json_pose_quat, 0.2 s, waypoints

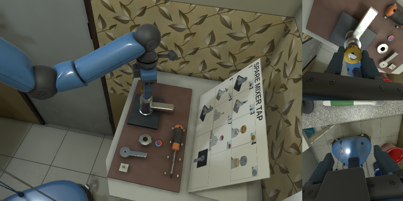R 454 -82 141, 0 0 -100, 0 -100 0, 94. L 501 450 161, 0 0 -100, 33 -94 0, 39. Base. Camera 583 -70 786, -7 60 -80, 99 16 3
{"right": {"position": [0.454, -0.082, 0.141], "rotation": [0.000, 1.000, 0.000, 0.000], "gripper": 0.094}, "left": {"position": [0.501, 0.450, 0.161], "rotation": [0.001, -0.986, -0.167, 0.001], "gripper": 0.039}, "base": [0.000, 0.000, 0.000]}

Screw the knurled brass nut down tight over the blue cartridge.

{"right": {"position": [0.454, -0.081, 0.142]}, "left": {"position": [0.501, 0.450, 0.129], "rotation": [0.001, -0.986, -0.166, 0.002], "gripper": 0.034}}
